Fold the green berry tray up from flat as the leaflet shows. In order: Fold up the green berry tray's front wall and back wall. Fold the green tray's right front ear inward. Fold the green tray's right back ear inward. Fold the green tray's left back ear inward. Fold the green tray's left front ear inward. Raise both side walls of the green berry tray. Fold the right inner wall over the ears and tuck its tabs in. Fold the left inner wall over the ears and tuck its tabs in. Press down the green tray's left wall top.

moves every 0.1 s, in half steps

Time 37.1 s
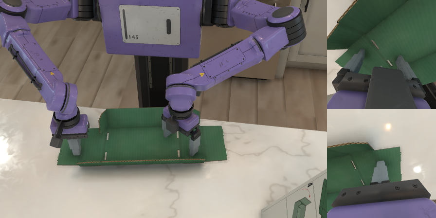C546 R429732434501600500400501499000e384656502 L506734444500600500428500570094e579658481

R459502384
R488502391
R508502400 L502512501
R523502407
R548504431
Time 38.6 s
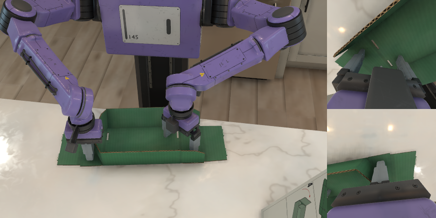C546 R442732433500600500400500499000e392657497 L506734444500600500428500570094e579658481

R576500545
R581500519
R578502498
R571502480
R557500468
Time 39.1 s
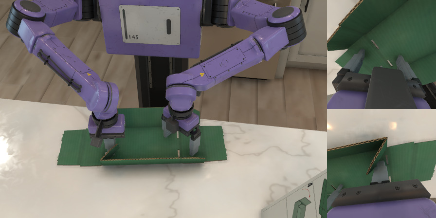C546 R457732435500600500400500499000e399656494 L506734444500600500428500570094e579658481

R538500472
R516500487 L503510499500498500500
R481500507 L512496500500484500500
R449498524 L525482502500468500460
R418492527e430478538 L547482502500456500460
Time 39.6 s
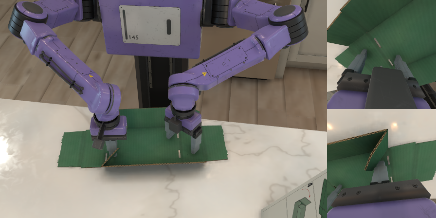C546 R456732435500600500400500499000e401657493 L509733444500600500422500562067e580658482

R399486527 L566486498500450500460e548492532
R388484525 L592496477500448500460e556506535
R389488527502500501527 L609500450503448499460e553512532
R406496530 L602500414502448501476e529516514
R428504529502500501540 L580502392500450500500
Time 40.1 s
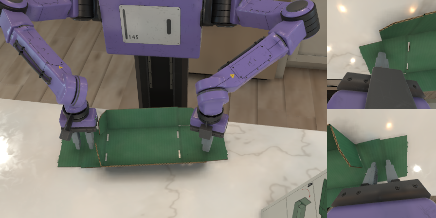C546 R435730440500600500400500499042e385653503 L527732435499600500405499530000e590658488

R457510522500500500540 L545502388501458498500
R478514512500500500530 L514500394499466497500
R492518504 L494500400498472499500
R497520501 L479500408498474499500e430514457
R500524500 L455502430497476501500
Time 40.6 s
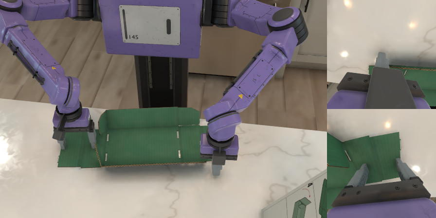C546 R431733442500600500400500499080e381654506 L530732414500600501400500507000e580659481

R500528500 L431504455497478501500
R501522503 L437504480
L458502491500492500500
hold
hold
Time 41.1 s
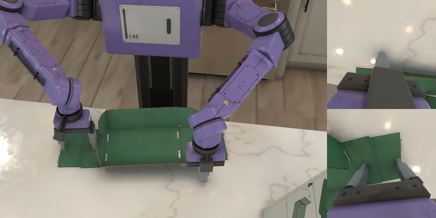C546 R431734442500600499400500499080e381655505 L521732411500600500400500498000e570660476

hold
hold
R499520502
hold
L498502496
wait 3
L496502524
L493502548500498500500
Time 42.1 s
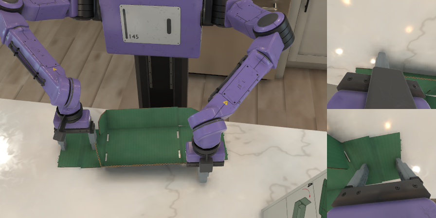C546 R431734442500600499400500499080e381655505 L520732411500600500400500498000e570660476

L491502568500496500500e541478525
L490502577500496500500e543480526
L491502580e542480527
L488502581e536480526
L473502578e520482518
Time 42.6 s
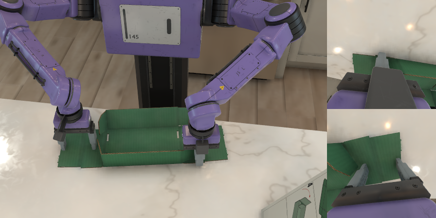C546 R431734442500600499400500499080e381655505 L519733426499600499400499496000e578655482

L453500575
L433500559
L420500541
L418502516e442492479
L422502494e437500476
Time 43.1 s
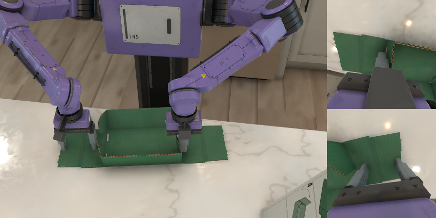C546 R431734442500600499400500499080e381655505 L506732438500600500400500496000e573651481

L433502475e438508474
L442502464e443512477
L461502468
L485502483
L529500510
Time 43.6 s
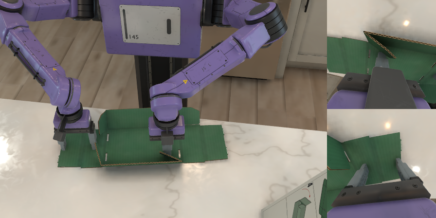C546 R431734442500600499400500499080e381655505 L496733433500600500400500496000e563653477

L572500536
L608498554e610488548
L625498565e627496562
L629500573e633506575
L625502582e628512586
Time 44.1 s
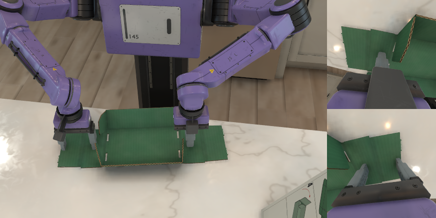C546 R431734442500600499400500499080e381655505 L516732443499600499400499496000e583651487

L602502600e614518589
L575502616e597524585
L536502617e569520567
L507502610e541512546
L489502600e521500530
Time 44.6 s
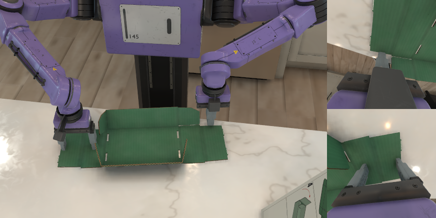C546 R431734442500600499400500499080e381655505 L530732465499600499400499496000e602655502

L477502590e506490516
L454504566e474474485
L432504534e445462457
L436506492e439468448
L453504455e449484454
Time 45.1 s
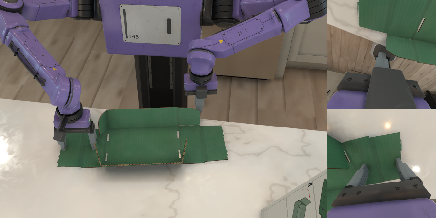C546 R431734442500600499400500499080e381655505 L521732477500600499400500496000e597650499

L472502429e464498464
L484500418e470504469
L491502415e475506472
L493502416e474506474
L479502415e458504465
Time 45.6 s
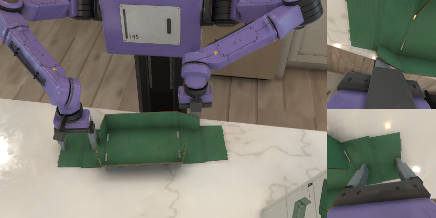C546 R431734442500600499400500499080e381655505 L517732462500600500400500496000e590650493

L459500416e444502458
L438502431e430498454
L423502450e424496455
L419502473e427494462
L421500496e435492472
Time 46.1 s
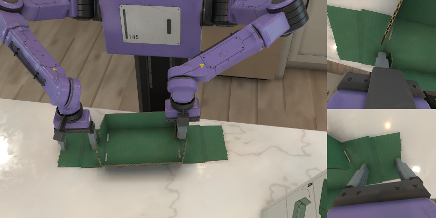C546 R431734442500600499400500499080e381655505 L506732450500600500400500496000e577650484

L430500516e445490481
L441500528e457490489
L460502524
L483502511
L517500489
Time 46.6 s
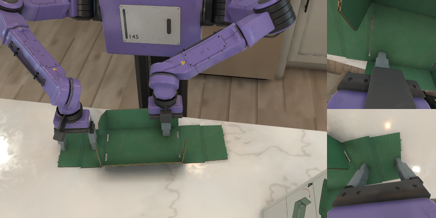C546 R431734442500600499400500499080e381655505 L496732454500600500400500496000e569648481

L548498474
L577494469501500503500e568514523
R499518502 L597490475e585516534
R499506502 L606486481501500503500e593518544
R497492501502498497500 L608486485e591518550
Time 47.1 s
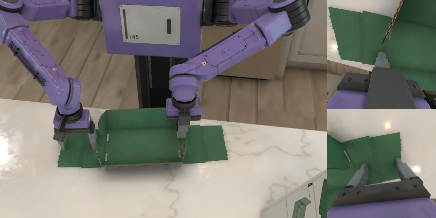C546 R431734442500600499400500499080e381655505 L510731449498600500400498496000e582650486

R485476497 L606488484e584524550
R471464493501496496497 L601492480502500501540
R463468490501496496500 L587494480501500503540
R463482490 L570498481501500503540
R474494492499498497500 L544500488500500500536
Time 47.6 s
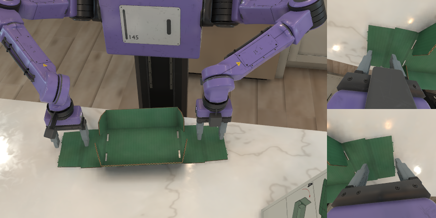C546 R426729441503600500400503497077e378654508 L529729446496600500400496496056e596655496

hold
R492500497
hold
hold
hold
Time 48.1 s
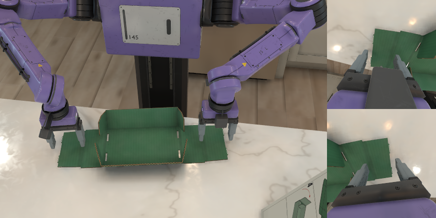C546 R424729440504600500400504496077e377655509 L532729445496600500400496496076e597656497

hold
hold
L500500500
hold
R502500501 L502500501
hold
hold
R501500503
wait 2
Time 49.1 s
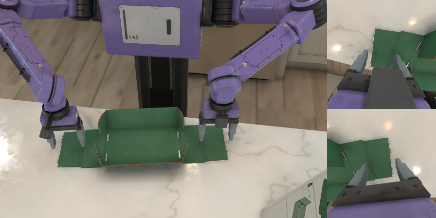C546 R424729441504600500400504496077e377654509 L532729445497600500400497496076e598656497

hold
R504516501502500494500 L497514501498500506500
R508530503500500488500 L494530501500500512500
R511538502500500488500 L492536502500500512500
R511532502 L492532502
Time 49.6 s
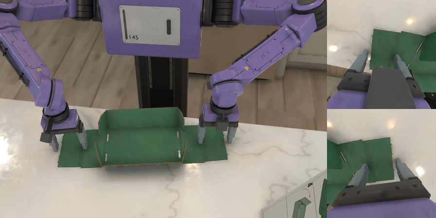C546 R425733441508600500400508496077e376657509 L531733445491600500400491496076e599658497

R513522502501500496500 L487522501499500504500
R516514501 L483512501
R522514503 L478514500
R525514502 L475512498
R522510500502500497500 L479508498502498504500
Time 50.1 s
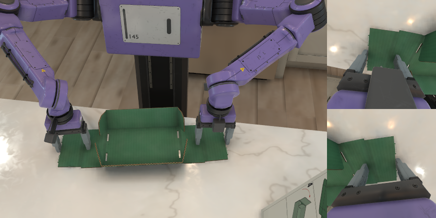C546 R427734441507600500400507496079e377657507 L530734445494600499400494497078e597657495

R516506498500500500500 L482504498502498501500
R513502499501500510500 L485500497501498491500e481492485
R510496499500500519500 L487494498500500481500
R512484500499500516500 L487482498
R513476502 L486474500
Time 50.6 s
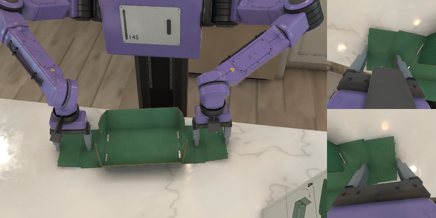C546 R427733441495600500400495497079e381654505 L529733445505600500400505496079e592654492

R518466502501498496500 L481464500499500504500
R522460503500498488500 L478458500500500512500
R525460502501498484500 L476460501499500516500
R523470501501500484500 L478470500499500516500
R512492500 L490492501498500513500
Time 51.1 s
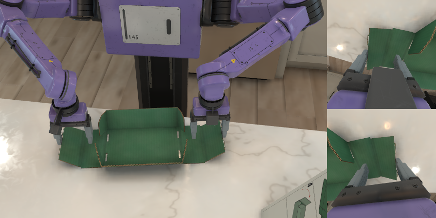C546 R430725441500600500400500497078e381652507 L527725445500600500400500496078e592651494

R496516499 L504514501
R483536501 L518534502
R478546500 L523544501501498506500e527534506
R481544500500500493500 L519544500501498506500
R487536501500500493500 L513536502500498507500
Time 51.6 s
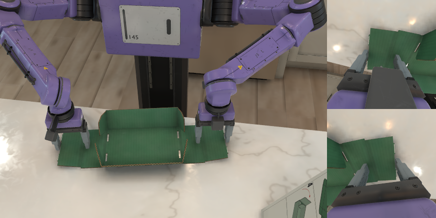C546 R427732441504600500400504497077e379655507 L530732445496600500400496496076e596656495

R492524502 L506522502499500504500
R496512502
hold
L500502500
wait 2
R510502499500500500500 L492500497
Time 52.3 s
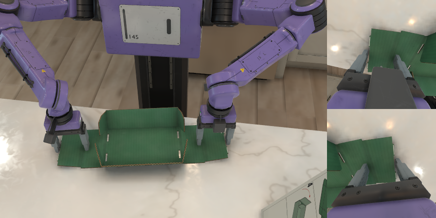C546 R426734441505600500400505496077e377657507 L531734445495600500400495496076e597658495

R518498498501500503500 L485496497499500497500
R523490498500500500500 L481488497500500500500
R518478498499500497500 L482478498
R522464500500500493500 L479464498500500507500
R525454502500498488500 L476454501500500512500
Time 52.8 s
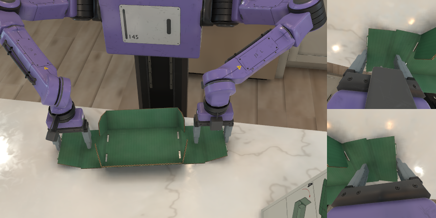C546 R428730441505600500400505497079e379655507 L528730445495600500400495496078e595655494

R531448501500498481500 L471446500500500519500
R535442501501500477500 L468444498499500523500
R538438501501500469500 L463438497499500531500e523510520
R542432501501500465500 L461432498499500535500
R547426502502500461500 L453428498498500539500
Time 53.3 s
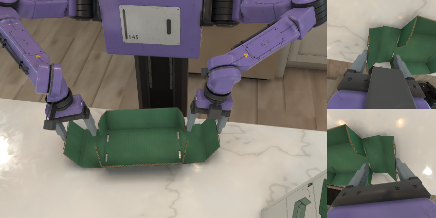C546 R435718441522598501402522496077e377654509 L522718444478598499402478496077e598655497

R557424501501500458500 L445424497499500542500
R567430503501500458500 L433428497498500544500
R577438503500500460495 L423436497500500540496
R586454504502500468500 L416454497498500532500
R590472502502500475483 L411474497499500523483e474494474
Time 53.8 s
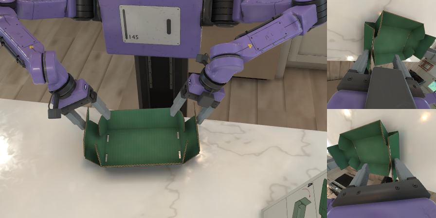C546 R449705442546589502411546497058e375656510 L508705444454589498411454497059e599655498

R587492502502500482500 L412492495500498519500e467498466
R580504502500500486500 L421504496500500514500e469500468
R555506503 L445506497
hold
R512502500
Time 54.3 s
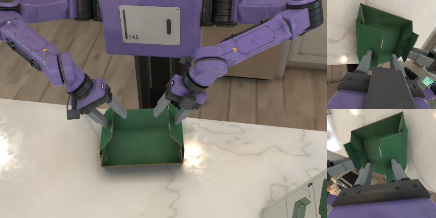C546 R461705442552585502415552497055e379658505 L496705443448585498415448497056e593655493

hold
R502502501501500498500
hold
hold
R466496497501500491500 L533500500500500488500
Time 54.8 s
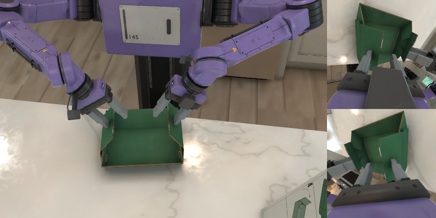C546 R462705442553585502415553497055e379658505 L495705443447585498415447497056e593655492

R431492496501500484500 L567502501500500474500
R399498494500500478500 L594510502502500461500
R386508495501500477500 L603524503502500453500e510484518
R381522496502500475500 L610536503501500451500e509490515
R381528496501500477500 L609536502501500451500
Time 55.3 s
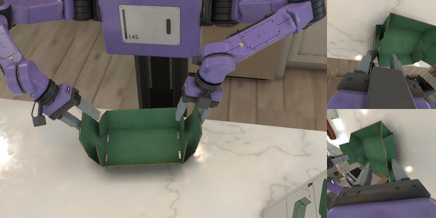C546 R441706441565576503424565497055e369664513 L514709444472596499404472497056e595652496

R381524496500500481500 L583498502501500451500
R381516496500500488500 L547456502502502453505
R382524497500500493500 L512442500500514467500
R393540499 L488454500499530480503
R429560499 L479474498498542492500e475492484
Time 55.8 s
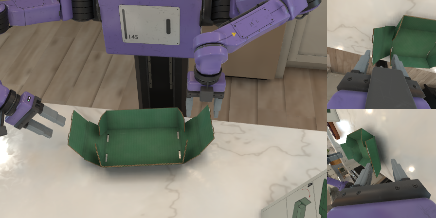C546 R418712440571570502430571497055e363670520 L521703444496600500400496506064e589644496

R467570500 L478484497498548496503e483504482
R493574500501500506500 L477486499498550499500
R500570500500500507500 L476488501498550499503
R502552501500500507500 L473490501500552500500
L471494500498550499503
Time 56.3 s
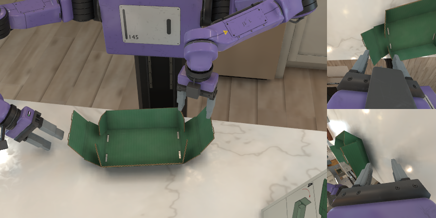C546 R416725440569572503428569497055e362674520 L515700444497600500409497540073e586644493

L472502499498550499500
L476510496498550499503e485518478
L481518497500550500500
L485524497500550500503
L488526497500550500500
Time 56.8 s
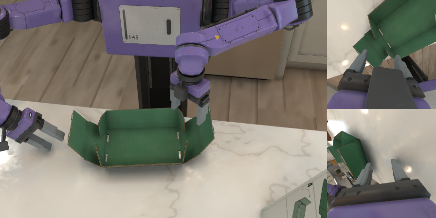C546 R416726440568573503427568497055e362674520 L511703443498600501428498570079e583647489

L489528498498550499503
L491528499498550499500
L491528499498550499503e499528483
L492528497498550499500e499530483
L495530497498550499503e501530484
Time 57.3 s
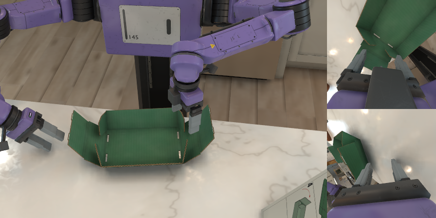C546 R416726440568573503427568497055e362674520 L509709443499600501457499590088e582652486

L495528497498550499500e500528486
L495526497498550499507
L496522499500550500500
L496518499500548500500
L497512501500534500500
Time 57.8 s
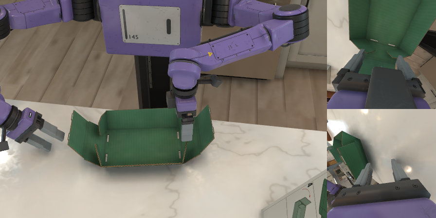C546 R416726440568573503427568497055e362674520 L508713442500600500491500600094e582657483

hold
L500502500
hold
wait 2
L503512499
L504524498
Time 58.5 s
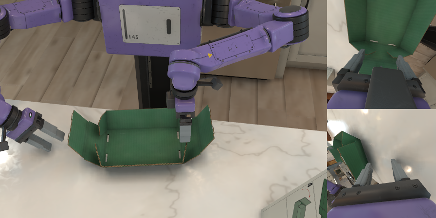C546 R416726440568573503427568497055e362674520 L508714442500600500496500600094e582658483

L504530498500502500500
L501526498
L496526502
L492530502503500499474e496518492
L487532501
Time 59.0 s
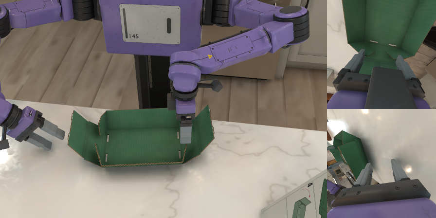C546 R416726441568573502427568497055e362674520 L509717443500600498496502600078e582659482

L486534500503500499466
L486536503
L489534502502500501479
L492534502
hold
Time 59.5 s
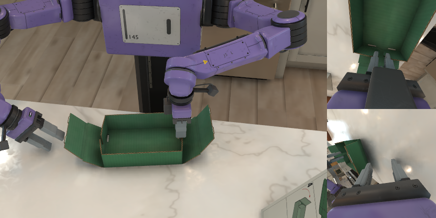C546 R416726440568573503427568497055e362674520 L506721443500600499496501600021e581661481

hold
hold
hold
hold
R499502494
hold
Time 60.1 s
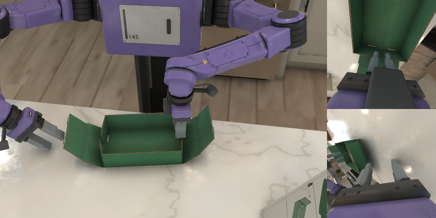C546 R416726440568573503427568497055e362674520 L506721443500600499496501600021e581661481

hold
R499502494
hold
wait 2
R534502496
R567500496499500497500
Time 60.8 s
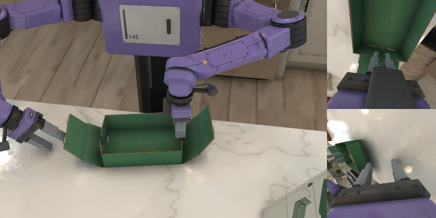C546 R418726440568573503427569497055e363674519 L506721443500600499496501600021e581661481

R595490498501500496500
R603478500502500494500
R604468501
R603466500
R600470501499500497500
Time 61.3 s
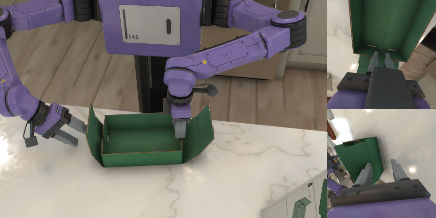C546 R438721440570571503429570498055e366673515 L506721443500600499496501600021e581661481

R595478500500500500500
R585486501499500504500
R575492499500500512500
R559502501498500525500
R544510498499498538497 L503520499
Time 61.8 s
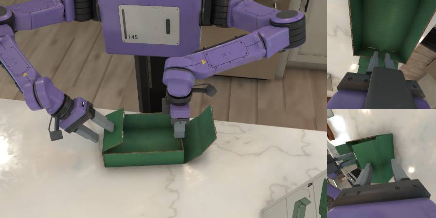C546 R453718441565576502424565497055e371669509 L505721443500600499496501600021e581661481

R527516499499500545500
R512520496499500549497
R502522497498500551500
R498524496498500554496
R495530497498500554500
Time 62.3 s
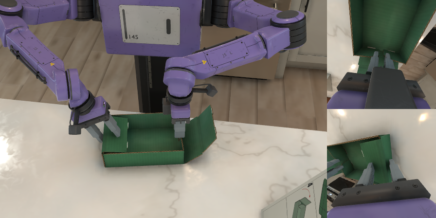C546 R455722441535593501407535496045e381659503 L505721443499600499496501600020e581661481

R495534497498500554495
R498536496498500554500
R499534497499500552500
R498532496499500552500
R492528497499500549503
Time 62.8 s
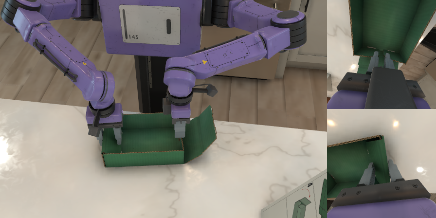C546 R455728441500600500400500496041e396651498 L505721443499600499496501600020e581661481

R487520494498500544500
R486514496499500538500
R484508495500500526500
R483502496500500514488
R481498497
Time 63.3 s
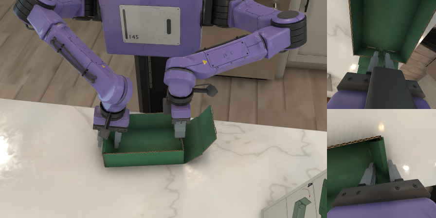C546 R453730441480598499402480496034e407647495 L506721443499600499496501600020e581661481

R479496496
hold
R488500497499500502490
R489500495499500502481
R495502497
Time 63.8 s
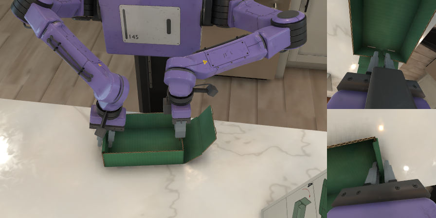C546 R451729441481598499402481496019e405647496 L506721443499600499496501600021e581661481

hold
hold
R495504497501500503492
hold
R495504497501500506504
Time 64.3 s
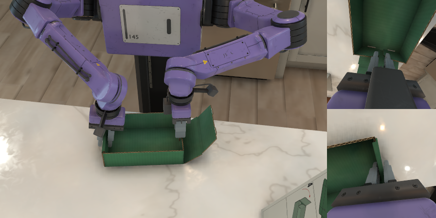C546 R451729441482598499402482496018e404647496 L506721443499600499496501600021e581661481

hold
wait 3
R496510499501500513500
R496516502500500519500
R496522502501500524500
R496522502500500526507
